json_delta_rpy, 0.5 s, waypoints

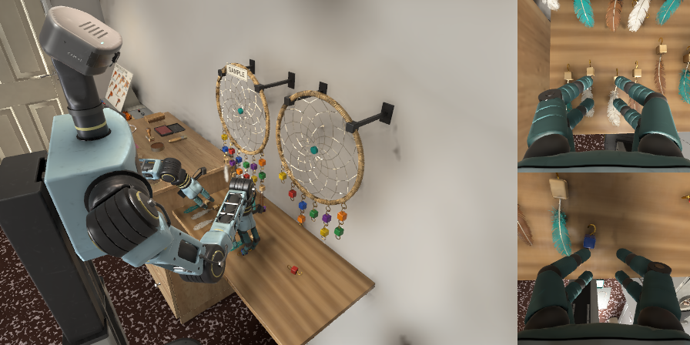R 397 20 68, -6 -14 -99, 29 -95 12, 34, tips 19 -25 131, 19 25 131, -19 25 131, -19 -25 131. L 348 287 98, 53 10 -84, 15 -99 -2, 29, tips 19 23 131, 19 -23 131, -19 -22 131, -19 22 131. Base. Camera 100 -715 874, 37 76 -54, 90 -44 -1

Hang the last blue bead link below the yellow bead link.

{"right": {"position": {"x": -0.4, "y": 3.5, "z": -32.4}, "rotation": {"roll": 0.2, "pitch": -0.1, "yaw": -0.2}, "index": {"index_x": 0.0, "index_y": 0.8, "index_z": -0.1}, "middle": {"middle_x": 0.0, "middle_y": -0.4, "middle_z": 0.4}, "ring": {"ring_x": 0.0, "ring_y": 0.5, "ring_z": 0.2}}, "left": {"rotation": {"roll": 0.1, "pitch": 0.0, "yaw": 0.0}, "thumb": {"thumb_x": 0.0, "thumb_y": 0.0, "thumb_z": 0.6}, "index": {"index_x": 0.0, "index_y": -0.4, "index_z": 0.1}, "middle": {"middle_x": 0.0, "middle_y": -0.4, "middle_z": 0.1}, "ring": {"ring_x": 0.0, "ring_y": 0.4, "ring_z": 0.1}}, "base": {"forward": 0.1, "left": -0.1, "turn_left": 0.0}}
